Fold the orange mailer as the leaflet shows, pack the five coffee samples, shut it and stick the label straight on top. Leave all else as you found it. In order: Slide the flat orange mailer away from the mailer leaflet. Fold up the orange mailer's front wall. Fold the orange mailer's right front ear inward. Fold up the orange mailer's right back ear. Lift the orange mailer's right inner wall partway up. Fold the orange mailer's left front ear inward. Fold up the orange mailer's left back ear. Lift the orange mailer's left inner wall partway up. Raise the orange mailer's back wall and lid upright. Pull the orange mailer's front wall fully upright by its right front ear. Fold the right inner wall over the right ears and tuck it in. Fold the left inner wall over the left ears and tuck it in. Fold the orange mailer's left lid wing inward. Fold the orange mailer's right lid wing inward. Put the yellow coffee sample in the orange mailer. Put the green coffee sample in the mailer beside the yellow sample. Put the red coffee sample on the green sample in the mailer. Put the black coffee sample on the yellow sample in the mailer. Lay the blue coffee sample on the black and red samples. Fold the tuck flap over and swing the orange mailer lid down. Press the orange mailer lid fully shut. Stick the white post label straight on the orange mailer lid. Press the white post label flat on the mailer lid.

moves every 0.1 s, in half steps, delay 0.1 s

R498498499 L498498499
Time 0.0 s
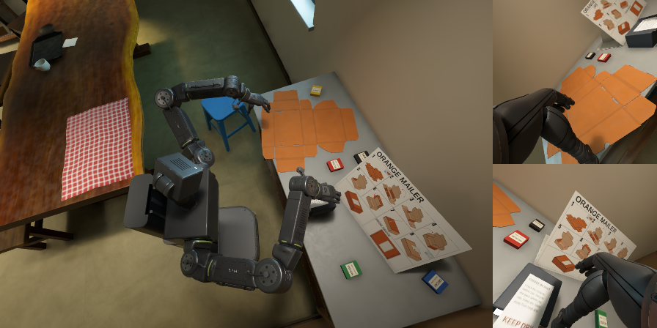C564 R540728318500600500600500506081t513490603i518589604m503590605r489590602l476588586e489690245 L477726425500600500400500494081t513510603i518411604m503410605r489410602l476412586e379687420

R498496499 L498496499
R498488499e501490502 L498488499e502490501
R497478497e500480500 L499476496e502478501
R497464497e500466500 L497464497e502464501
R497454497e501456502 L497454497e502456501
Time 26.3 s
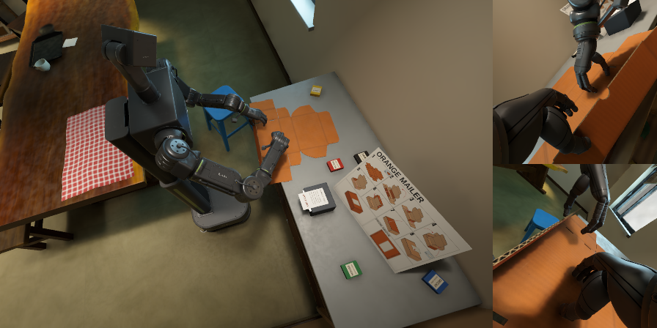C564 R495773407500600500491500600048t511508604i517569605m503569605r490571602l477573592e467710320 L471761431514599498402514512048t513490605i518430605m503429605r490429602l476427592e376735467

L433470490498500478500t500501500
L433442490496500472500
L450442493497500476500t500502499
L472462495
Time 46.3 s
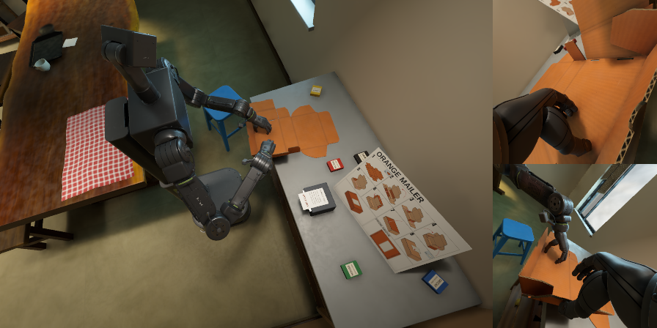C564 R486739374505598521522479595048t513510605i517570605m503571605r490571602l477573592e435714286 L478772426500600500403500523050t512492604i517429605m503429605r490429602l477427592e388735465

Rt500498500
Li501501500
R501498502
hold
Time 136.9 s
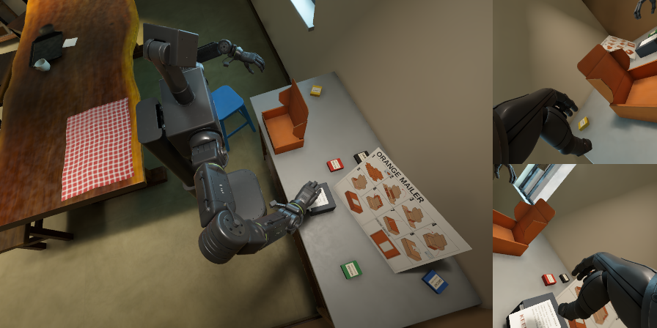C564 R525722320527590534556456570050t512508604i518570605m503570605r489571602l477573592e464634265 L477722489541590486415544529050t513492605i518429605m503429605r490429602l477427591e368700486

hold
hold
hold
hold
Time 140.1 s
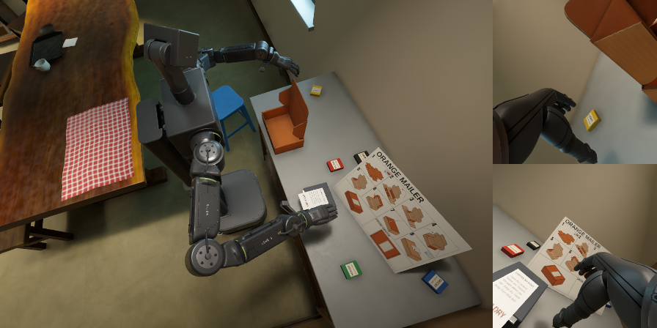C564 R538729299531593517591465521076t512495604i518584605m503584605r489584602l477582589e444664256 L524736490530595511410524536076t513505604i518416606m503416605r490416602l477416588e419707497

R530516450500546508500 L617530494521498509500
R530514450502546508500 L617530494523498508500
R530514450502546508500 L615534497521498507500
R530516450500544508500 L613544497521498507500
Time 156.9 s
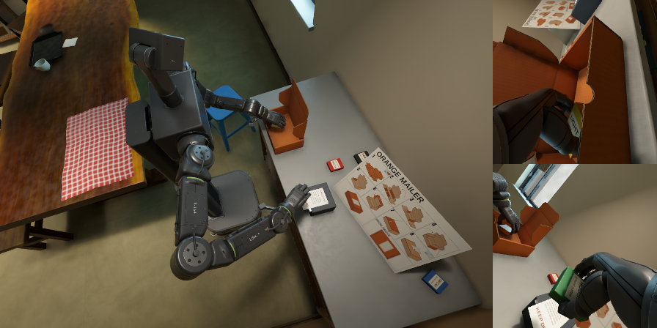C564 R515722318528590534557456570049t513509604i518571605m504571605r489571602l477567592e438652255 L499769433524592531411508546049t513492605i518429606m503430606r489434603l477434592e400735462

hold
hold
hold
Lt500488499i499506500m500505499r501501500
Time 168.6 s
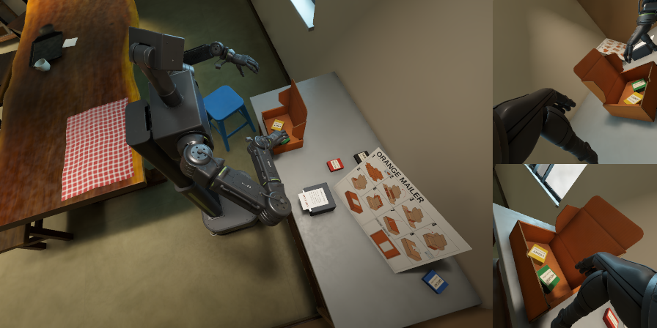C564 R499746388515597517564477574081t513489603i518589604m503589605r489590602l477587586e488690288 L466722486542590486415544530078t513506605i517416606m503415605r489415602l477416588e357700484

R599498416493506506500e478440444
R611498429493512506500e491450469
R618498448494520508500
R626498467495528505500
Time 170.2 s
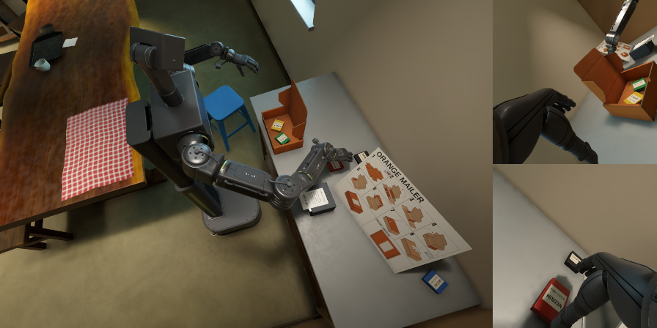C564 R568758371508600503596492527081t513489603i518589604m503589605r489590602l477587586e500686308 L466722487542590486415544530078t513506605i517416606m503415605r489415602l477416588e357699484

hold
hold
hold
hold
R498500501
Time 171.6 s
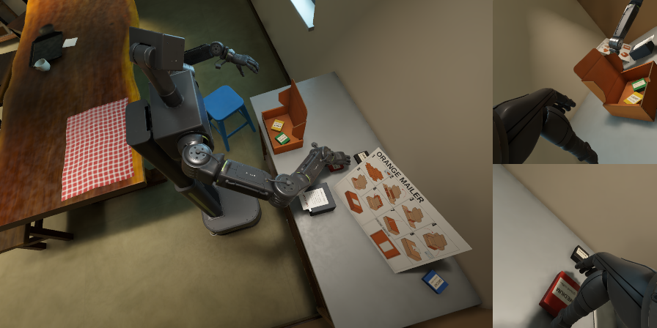C564 R568768371508600502596492526081t513489603i518589604m503589605r489590602l477587586e499692312 L466722487542590486415544530078t513506605i517416606m503415605r489415602l477416588e357699484

R498524499e500508515
hold
hold
hold
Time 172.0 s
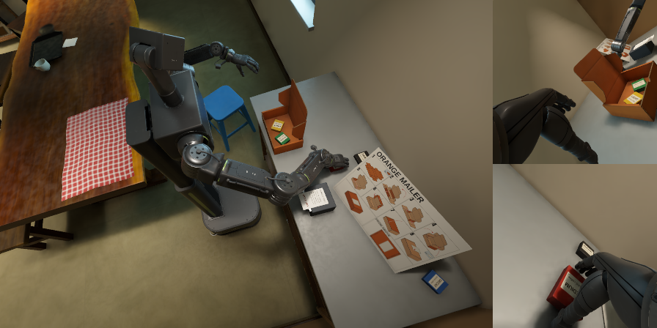C564 R568772371508600502596491526081t513489603i518589604m503589605r489590602l477587586e499693314 L466722487542590486415544530078t513506605i517416606m503415605r489415602l477416588e357699484

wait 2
Rt500505501i500495501m500494500r500494500l500495502
Rt500511501i500489501m500488500r500489500l500491504
Rt500512501i500488501m500488500r500488500l500490505
Rt500513500i500489500m500488500r500489500
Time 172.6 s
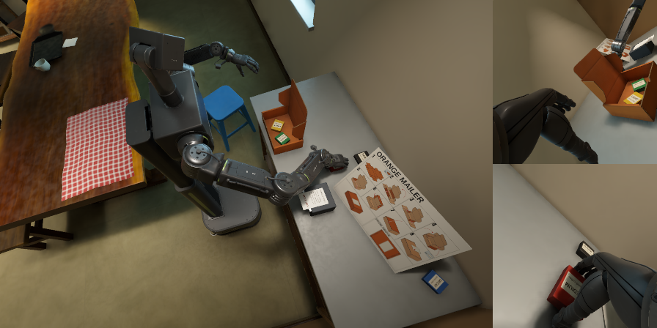C564 R568772371508600502596491526067t513499605i518579606m503579605r489580602l478577591e499693314 L466722487542590486415544530078t513506605i517416606m503415605r489415602l477416588e357699484

Rt500504500i500499500m500499500
Rt500512501i500496501m500498500
Rt500521500i499492501m500497500r500498500
Rt500524499i499489500m500494500
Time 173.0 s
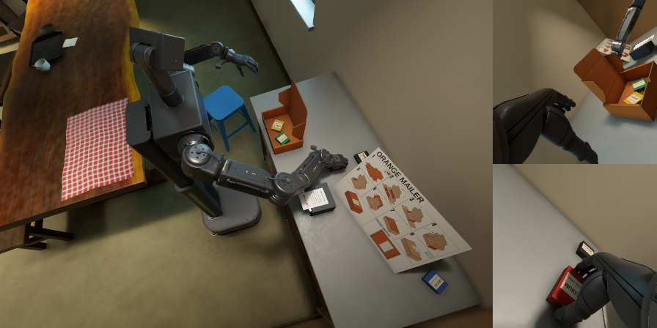C564 R568772371508600502596491526062t514502605i518577606m503577605r489576602l477575592e499693314 L466722487542590486415544530078t513506605i517416606m503415605r489415602l477416588e357699484

Rt500523499i500488500m500493500l500499500
R499500498t500523498r501497500l500498500
Rt499523498i500488500
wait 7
R499486498
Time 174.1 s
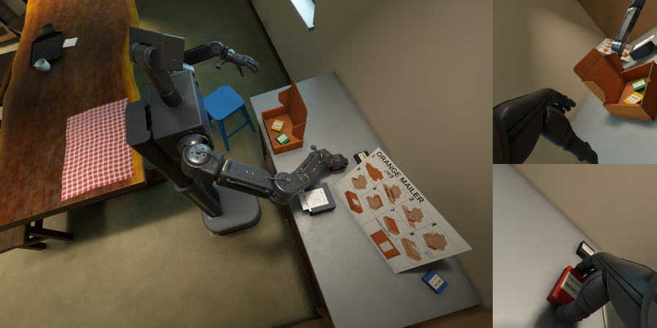C564 R568772371508600502596491526060t513503605i518576606m503577605r489577602l477573592e499693314 L466722487542590486415544530078t513506605i517416606m503415605r489415602l477416588e357699484

R499466498
R499444498
R497434497
R497444497
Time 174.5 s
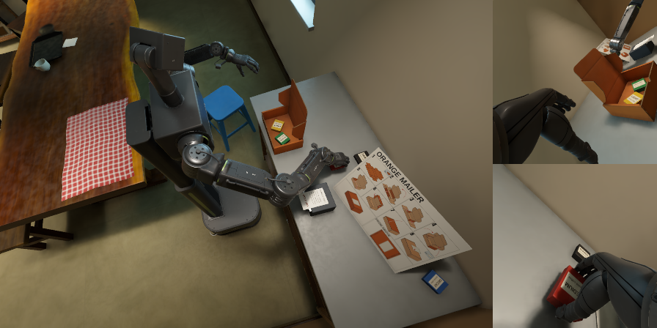C564 R568765371509600502596491526060t513503605i518576606m503577605r489577602l477573592e499690310 L466722487542590486415544530078t513506605i517416606m503415605r489415602l477416588e357699484

hold
hold
hold
hold
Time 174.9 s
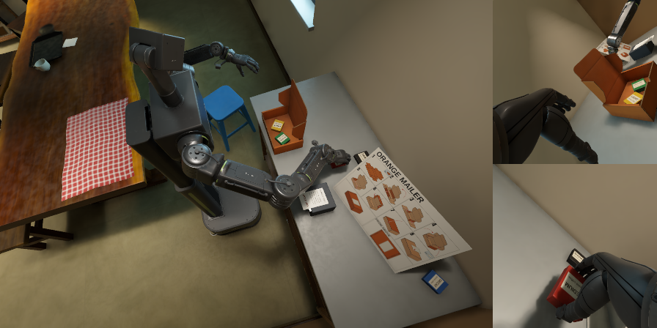C564 R568761371508600502596491526060t513503605i518576606m503577605r489577602l477573592e500688309 L466722487542590486415544530078t513506605i517416606m503415605r489415602l477416588e357699484

R493456498500498500500
R481420499499494498500e500456465
R448414498501484498500e492452442
R414440497503472497500e480464429
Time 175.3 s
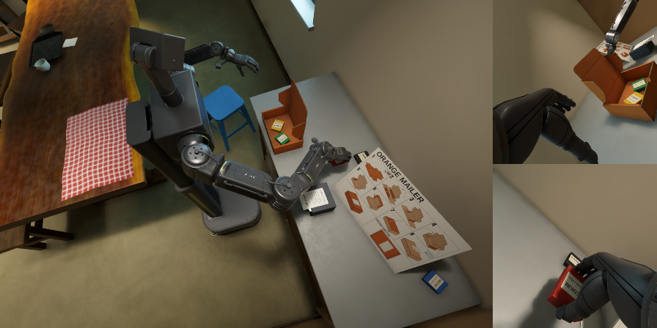C564 R565751371509600503595490530060t513503605i518576606m503577605r489577602l477573592e499682304 L466722487542590486415544530078t513506605i517416606m503415605r489415602l477416588e357699484

R387468496503464497500e468482422
R377486497503458497500e462490425
R373494498503458495500e463492434
R371496499503458497500
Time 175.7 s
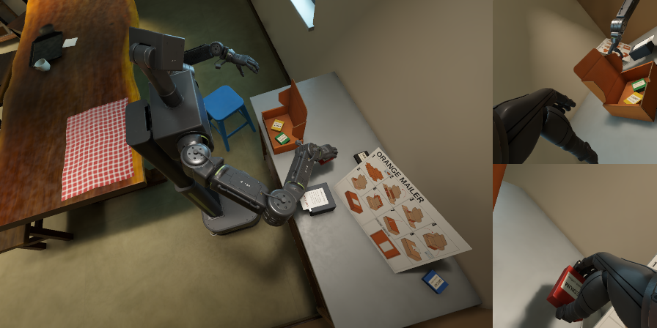C564 R545747371512599506585487550060t513503605i518576606m503577605r489577602l477573592e493680291 L466722486542590486415544530078t513506605i517416606m503415605r489415602l477416588e357699484

R371496501503458497500
R372498503503460497500
R373498515505464496500
R377498528507472496500
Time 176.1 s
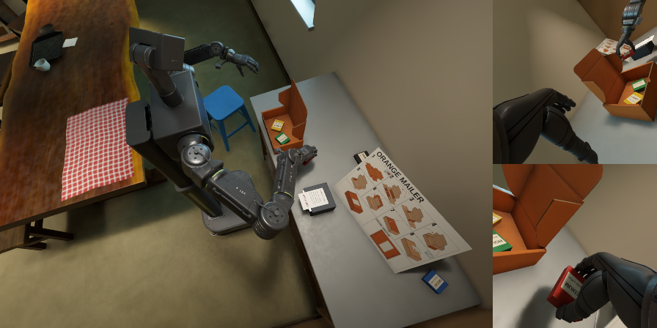C564 R523746372513599511571483568060t513503605i518576606m503577605r489577602l477573592e487680282 L466722486542590486415544530078t513506605i517416606m503415605r489415602l477416588e357699484

R384498547507480496500
R390500560507488494500e508540527
R401502576505494496500
R417502588503502497500
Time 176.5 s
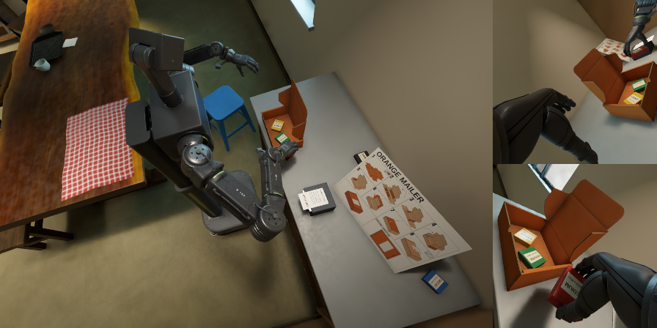C564 R504746382515598516564478574060t513503605i518576606m503577605r489577602l477573592e487687285 L466722486542590486415544530078t513506605i517416606m503415605r489415602l477416588e357699484

R441502602501510502500
R465502614499516504500e545558633
R482502621495520505500e542550650
R494506618493522506500e529540650
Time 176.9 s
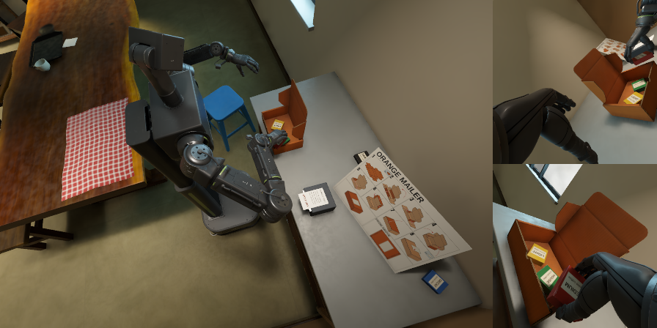C564 R497747401514598514570480568060t513503605i518576606m503577605r490577602l477573592e494697306 L466722487542590486415544530078t513506605i517416606m503415605r489415602l477416588e357699484

R512522588492516508500e515526612
R532542553491508511500e506514567
R540558524493502510500t500522498m501493499r499496500e501508535
R541562511494500508500
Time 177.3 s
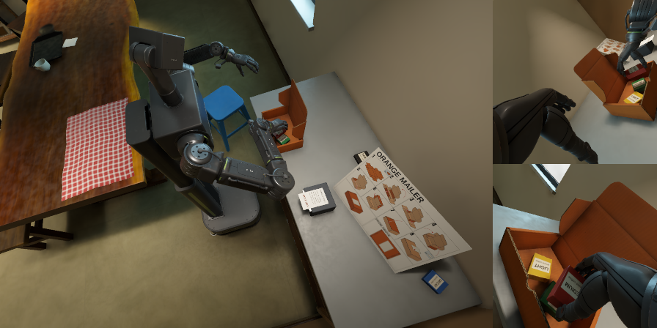C564 R500753414509599507576488564060t513503605i518576606m503577605r489577602l477573592e496701321 L466722487542590486415544530078t513506605i517416606m503415605r489415602l477416588e357699484

R528562505495500505500
R515558502
R506546498
R501534496
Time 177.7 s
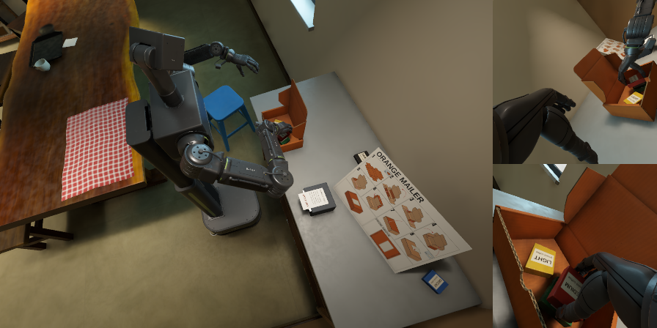C564 R504763415506600505576492564060t513503605i518576606m504576605r489577602l477573592e495704324 L466722487542590486415544530078t513506605i517416606m503415605r489415602l477416588e357699484

R501520496
hold
hold
hold
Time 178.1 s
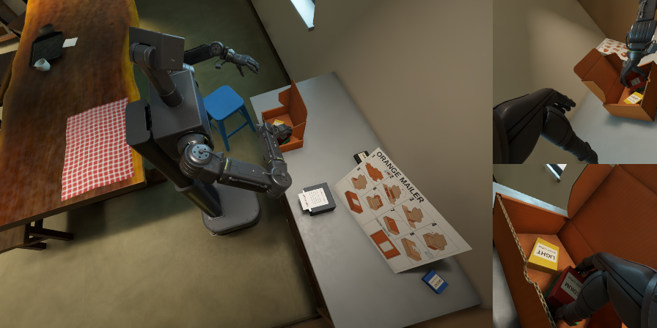C564 R504766415506600505576492564060t513503605i518576606m504576605r489577602l477573592e494705324 L466722487542590486415544530078t513506605i517416606m503415605r489415602l477416588e357699484

hold
Rt500511500i500494500m500497500r500498500
Rt500499500i500499500m500499500r500499500
Ri500501500m500501500r500501500l500501500
Rt500499500i500502500m500502500r500502500l500502500
Rt500499500i500503500m500503500r500503500l501500500
Rt500498500i500503500m500503500r500503500l500503499
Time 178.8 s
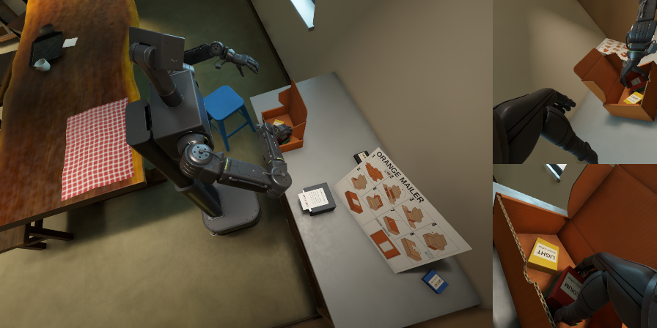C564 R504766415506600505576492564066t513500605i518578606m504578605r489578602l477575592e494705324 L466722487542590486415544530078t513506605i517416606m503415605r489415602l477416588e357699484

Rt500494500i500506500m500506500r500507500l500508497
Rr501506500
Rl499506497
Rl499503498
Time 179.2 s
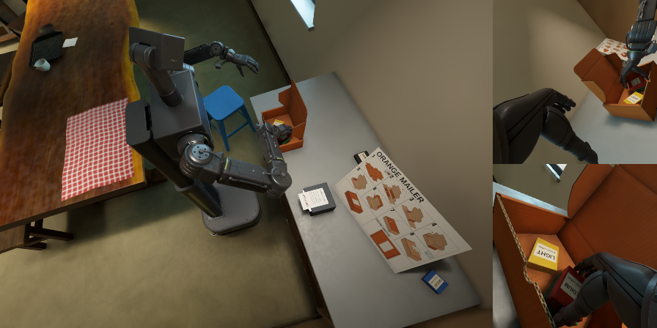C564 R504766415506600505576492564078t513494604i518584606m504584605r489585602l477582589e494705324 L466722487542590486415544530078t513506605i517416606m503415605r489415602l477416588e357699484

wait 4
R497480497
R495448497
R479420493505498495500e517470485
R456408485511492489500e513470473
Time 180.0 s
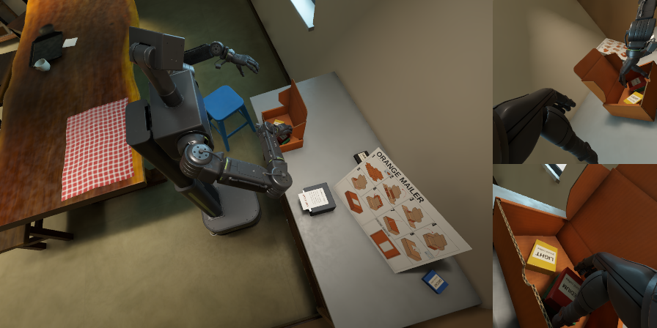C564 R504761415507600505576491564078t513494604i518584606m504584605r489585602l477582589e496703323 L466722487542590486415544530078t513506605i517416606m503415605r489415602l477416588e357699484

R442418462514486484500
R450436431515484486500
R472460400509482489500
R493480379507484494500
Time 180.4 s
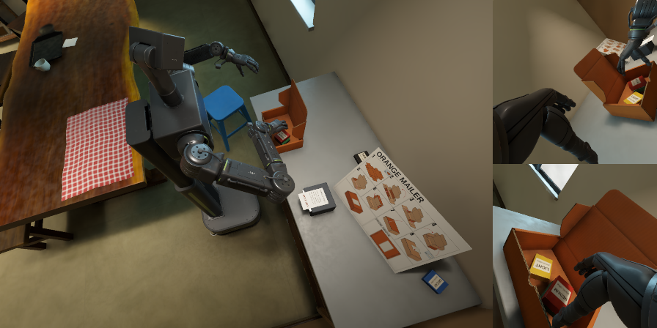C564 R496748408515598514570480569078t513494604i518584606m504584605r489585602l477582589e495699309 L466722487542590486415544530078t513506605i517416606m503415605r489415602l477416588e357699484

R508488371505486495500e458446356
R516486371505488496500
R520478372505492496500
R523468375507496496500
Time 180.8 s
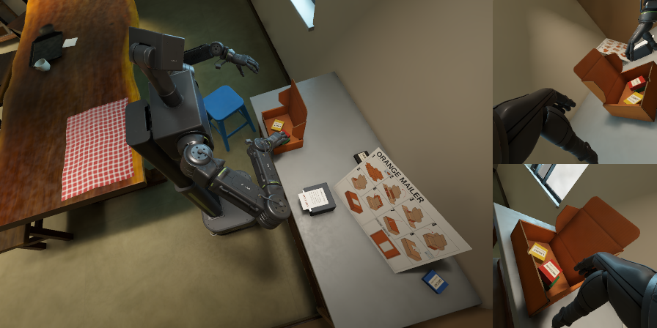C564 R498745386517597519563475574078t513494604i518584606m504584605r489585602l477582589e486689285 L466722487542590486415544530078t513506605i517416606m503415605r489415602l477416588e357699484

R524462377507498494500
R524458379509498493500
R526458378509498493500
R526458378509500493500
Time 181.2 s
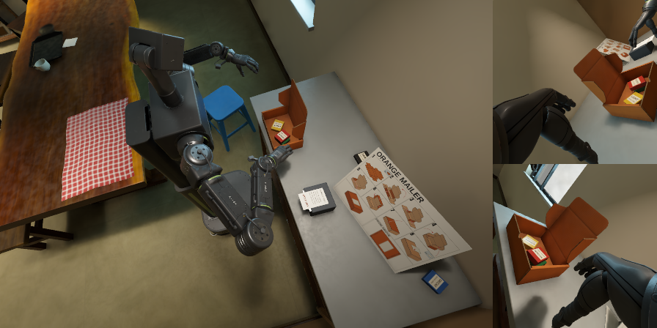C564 R502738365520595524561469573078t513494604i518584606m504584605r489585602l477582589e468676265 L466722486542590486415544530078t513506605i517416606m503415605r489415602l477416588e357699484

R526458378509500493500
R526460378507500494500
R526460378507500494500
R527458380509500493500
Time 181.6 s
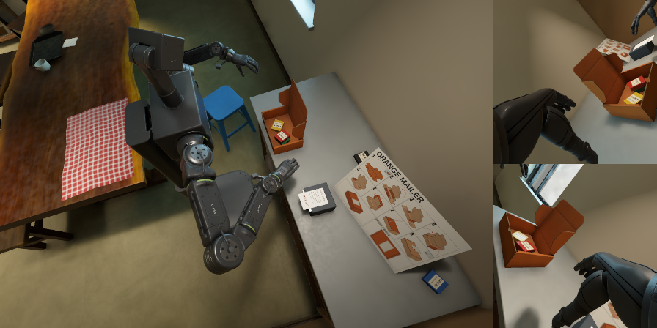C564 R507731344523593528559464572078t513494604i518584606m504584605r489585602l477582589e449664256 L466722486542590486415544530078t513506605i517416606m503415605r489415602l477416588e357699484

R527456380509500493500
R527456380508500492500
R523466402507500494500
R512480440
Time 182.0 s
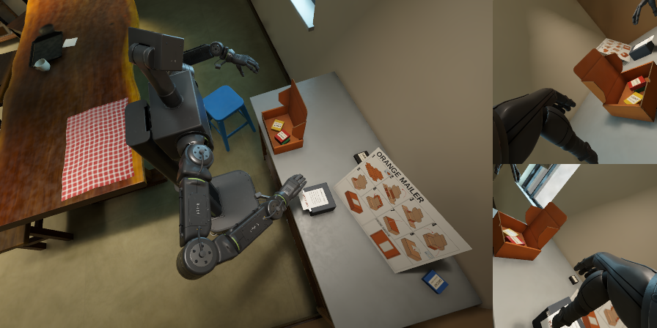C564 R512723323527590533557457570078t513494604i518584606m504584605r489585602l477582589e438653255 L466722486542590486415544530078t513506605i517416606m503415605r489415602l477416588e357699484

hold
R501498496
hold
hold
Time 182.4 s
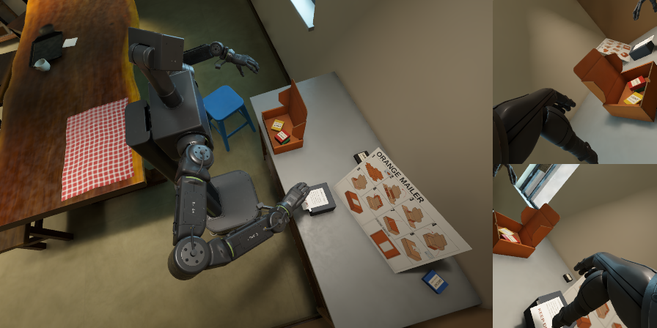C564 R514722318528590534557456570078t513494604i518584606m504584605r489585602l477582589e437651255 L466722486542590486415544530078t513506605i517416606m503415605r489415602l477416588e357699484

B496503500
B486510500
B474519501
B465525501
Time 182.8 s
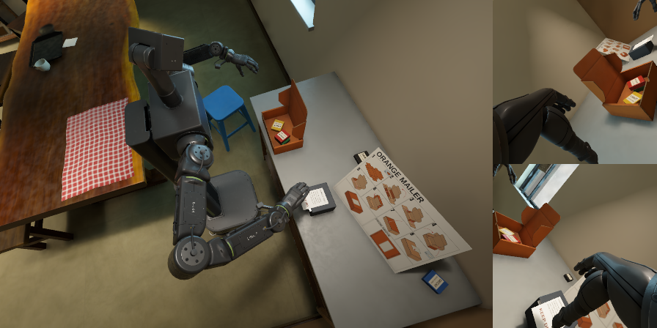C564 R511723319527590534557456570078t513494604i518584606m504584605r489585602l477582589e430651257 L463722487541590486415543530078t513506605i517416606m503415605r489415602l477416588e350699486

B462527501
B466524501
B478516500
B491506500
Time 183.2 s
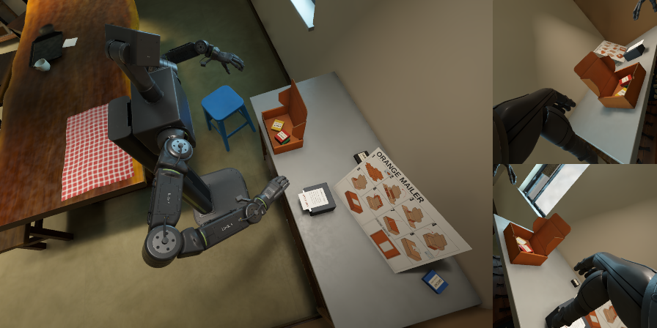C564 R490721327528590534556456570078t513494604i518584606m504584605r489585602l477582589e415652263 L442722495543589486416545529078t513506605i517416606m503415605r489415602l477416588e335699492

hold
hold
hold
hold
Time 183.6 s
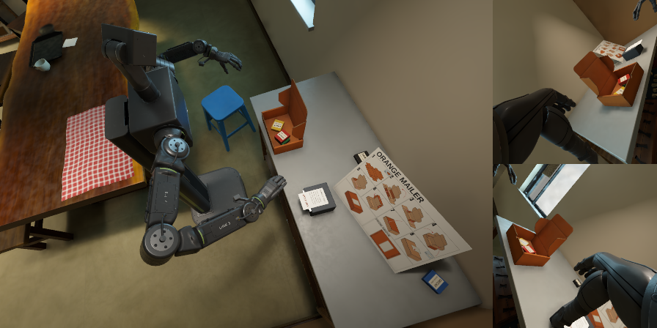C564 R492722326527590534557456570078t513494604i518584606m504584605r489585602l477582589e415651263 L444722494541590486415544530078t513506605i517416606m503415605r489415602l477416588e335699492

hold
hold
hold
hold
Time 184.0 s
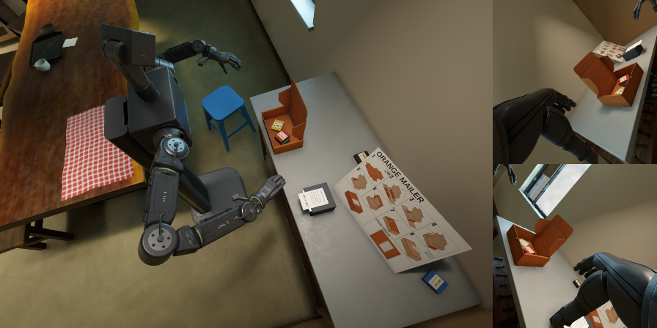C564 R491721327528590534557456570078t513494604i518584606m504584605r489585602l477582589e415651263 L443722495542590486415544529078t513506605i517416606m503415605r489415602l477416588e334699492

hold
hold
hold
L476522482501498502500
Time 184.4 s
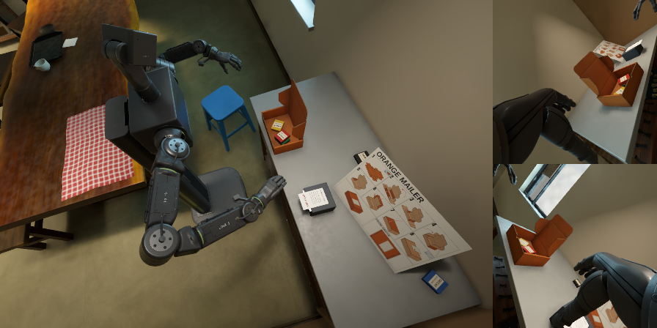C564 R491722327528590534557456570078t513494604i518584606m504584605r489585602l477582589e415651263 L443722494542590486415544529078t513506605i517416606m503415605r489415602l477416588e334699492

L456546462501496504500
L439562446502494506500e442528421
L434564444502492506500e444534405
L432566444502492506500e450540389
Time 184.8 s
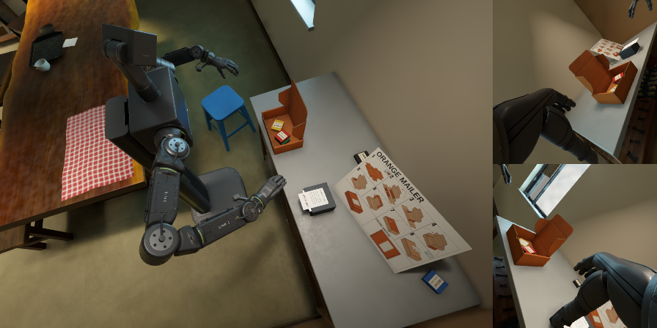C564 R491722327528590534557456570078t513494604i518584606m504584605r489585602l477582589e415651263 L436730488540591488413542527078t513506605i517416606m503415605r489415602l477416588e326703481

L434566444502492506500e455534384
L435568446500494506500e463532375
L440562448500494506500e470524380
L459544464e483514416
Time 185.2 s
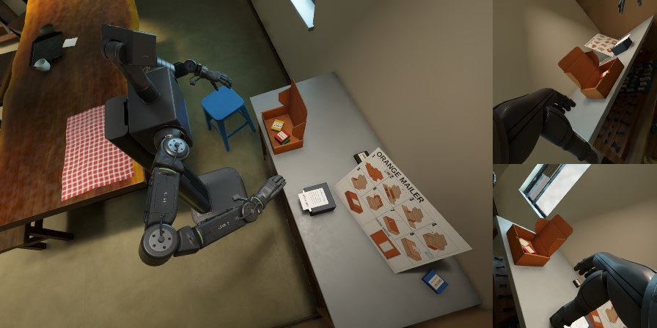C564 R491722327528590534557456570078t513494604i518584606m504584605r489585602l477582589e415651263 L424741479538592491411539523078t513506605i517416606m503415605r489415602l477416588e319709459

L478522481
hold
hold
L501500502
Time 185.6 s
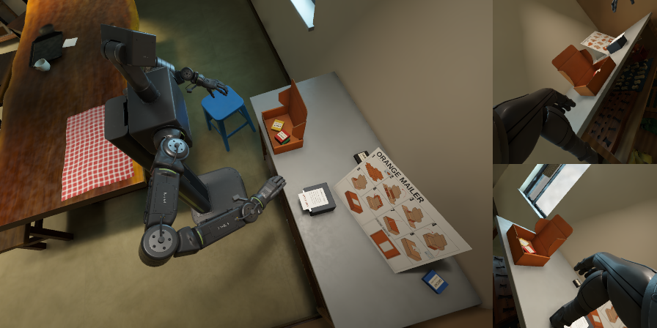C564 R491722326528590534557456570078t513494604i518584606m504584605r489585602l477582589e415651263 L420746475537593491410538522078t513506605i517416606m503415605r489415602l477416588e318710454

hold
hold
hold
L502498501
hold
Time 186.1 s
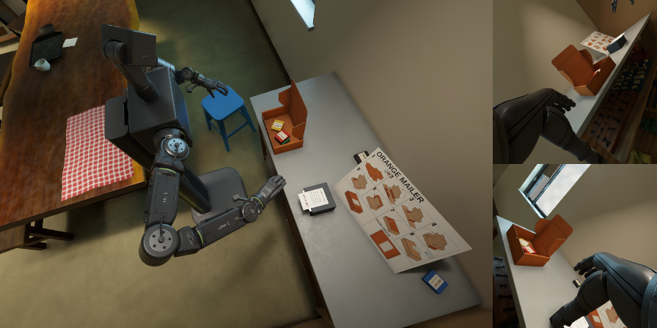C564 R491722326528590534557456570078t513494604i518584606m504584605r489585602l477582589e415651263 L420745475537593491410538522078t513506605i517416606m503415605r489415602l477416588e318710454

hold
hold
hold
R500496500 L498496501
R500484500e500484500 L498486501e500484500
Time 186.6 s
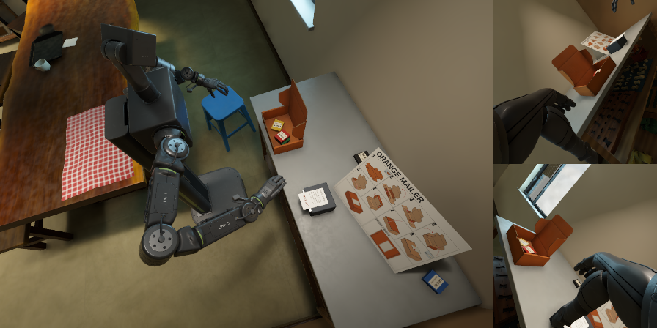C564 R491721326528590534557456570078t513494604i518584606m504584605r489585602l477582589e415651263 L421745475537593491410538522078t513506605i517416606m503415605r489415602l477416588e318710454

R499468502e500468500 L498470501e500468500
R499450502e498452501 L501452502e500454500
R499436502e498440501 L501438502e499446502
R500434500e498438501 L501436502e499444502
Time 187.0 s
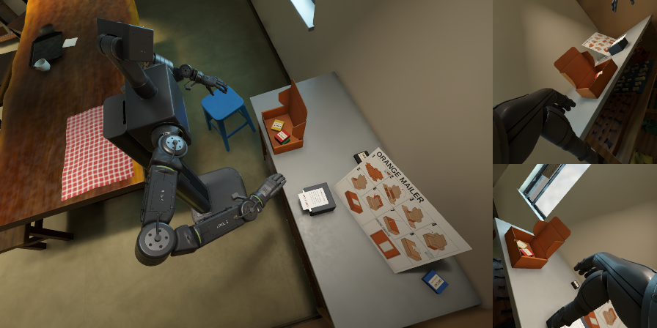C564 R491714326528590534557456570078t513494604i518584606m504584605r489585602l477582589e415644263 L421738475537593491410538522078t513506605i517416606m503415605r489415602l477416588e318703454

R501440502e498442501 L498440501e498444501
R501448502e500450500 L498448501e500448500
R501452502e500452500 L500452500e500450500
R498452501e500452500 L501452502e500452500
